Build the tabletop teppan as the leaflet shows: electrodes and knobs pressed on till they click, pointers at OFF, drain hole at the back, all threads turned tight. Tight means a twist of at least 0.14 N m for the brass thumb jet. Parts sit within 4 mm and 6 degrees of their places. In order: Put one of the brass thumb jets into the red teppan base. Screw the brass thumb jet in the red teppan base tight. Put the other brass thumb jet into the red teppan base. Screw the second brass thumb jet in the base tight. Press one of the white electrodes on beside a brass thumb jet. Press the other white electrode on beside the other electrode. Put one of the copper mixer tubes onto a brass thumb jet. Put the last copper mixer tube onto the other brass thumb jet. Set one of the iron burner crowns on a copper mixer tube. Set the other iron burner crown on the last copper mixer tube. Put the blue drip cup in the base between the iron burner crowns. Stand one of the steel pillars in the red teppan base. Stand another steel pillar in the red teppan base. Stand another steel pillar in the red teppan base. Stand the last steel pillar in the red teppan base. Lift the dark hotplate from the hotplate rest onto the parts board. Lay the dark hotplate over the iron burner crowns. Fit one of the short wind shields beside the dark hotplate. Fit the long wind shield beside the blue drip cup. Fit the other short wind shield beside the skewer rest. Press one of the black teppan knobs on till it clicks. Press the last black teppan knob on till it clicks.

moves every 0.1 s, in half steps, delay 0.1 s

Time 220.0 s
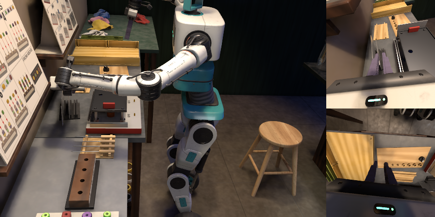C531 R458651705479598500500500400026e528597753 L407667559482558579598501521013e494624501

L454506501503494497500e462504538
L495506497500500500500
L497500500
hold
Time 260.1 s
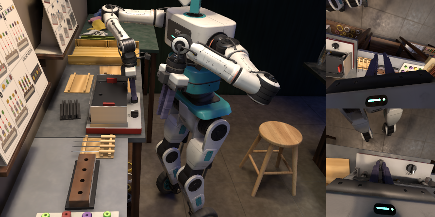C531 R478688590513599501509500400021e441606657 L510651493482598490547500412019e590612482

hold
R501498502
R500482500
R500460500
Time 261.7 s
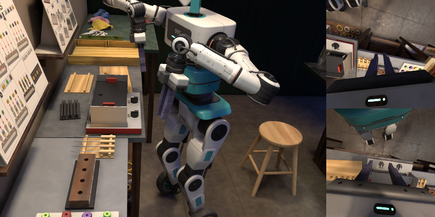C531 R487649595513599501509500400060e444586660 L510651493482598490547500412019e590612482

hold
hold
R500502500
hold
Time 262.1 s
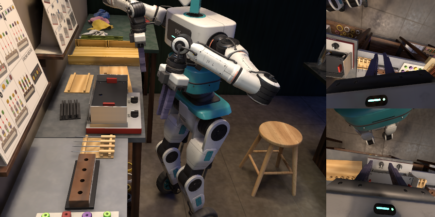C531 R487650595513599501509500400060e444586660 L510651493482598490547500412019e590612482

hold
hold
hold
hold
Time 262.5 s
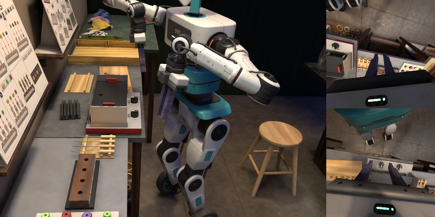C531 R487650595513599501509500400060e444586660 L510651493482598490547500412019e590612482

done
